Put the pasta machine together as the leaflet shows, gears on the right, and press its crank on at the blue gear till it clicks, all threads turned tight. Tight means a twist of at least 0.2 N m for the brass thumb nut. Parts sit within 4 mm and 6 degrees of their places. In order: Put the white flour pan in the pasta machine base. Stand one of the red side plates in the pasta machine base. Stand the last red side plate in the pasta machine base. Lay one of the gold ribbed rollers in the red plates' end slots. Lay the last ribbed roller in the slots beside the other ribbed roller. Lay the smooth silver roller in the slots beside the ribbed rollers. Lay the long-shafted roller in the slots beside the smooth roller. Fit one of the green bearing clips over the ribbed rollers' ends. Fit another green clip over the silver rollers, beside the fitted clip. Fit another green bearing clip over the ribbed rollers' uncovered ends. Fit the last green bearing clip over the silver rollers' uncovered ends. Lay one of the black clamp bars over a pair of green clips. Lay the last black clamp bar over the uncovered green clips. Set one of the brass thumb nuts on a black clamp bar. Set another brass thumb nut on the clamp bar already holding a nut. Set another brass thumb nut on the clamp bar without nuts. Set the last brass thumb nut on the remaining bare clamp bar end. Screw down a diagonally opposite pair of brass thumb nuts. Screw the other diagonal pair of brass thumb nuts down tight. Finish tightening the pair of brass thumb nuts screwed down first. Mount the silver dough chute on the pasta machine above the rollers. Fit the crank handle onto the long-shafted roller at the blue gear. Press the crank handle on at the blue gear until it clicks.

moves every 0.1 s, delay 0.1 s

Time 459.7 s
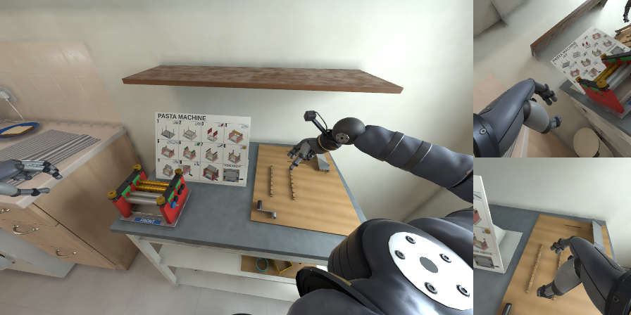C539 R554596371448585498532522592087t515496624i524598625m507597625r490540566l479539560e621554286 L359585331524584548461554425030t515476624i524430625m506431625r490460566l478461559e370574224 E467539

R557509523497528501500e501500493
R556510525496528501500e499499503 L500500501500501500500
R553512529494530501500e497498515
R550514532491531500500e493498527 L500500500
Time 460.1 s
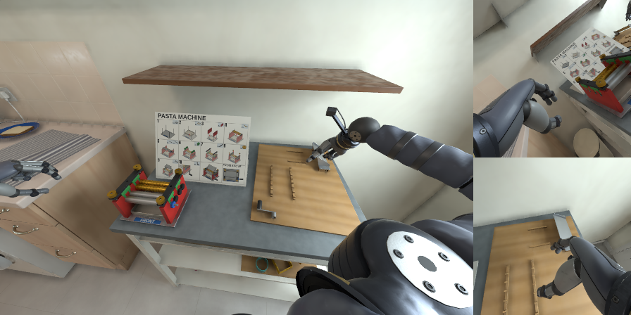C539 R579600382448584515566528569087t515496624i524598625m507597625r490540566l479539560e622554283 L359585331525584548460554426030t515476624i524430625m506431625r490460566l478461559e370574224 E467539

R544516535488530500500
R538518537486529500500
R531518537485527502500
R526517535485525503500
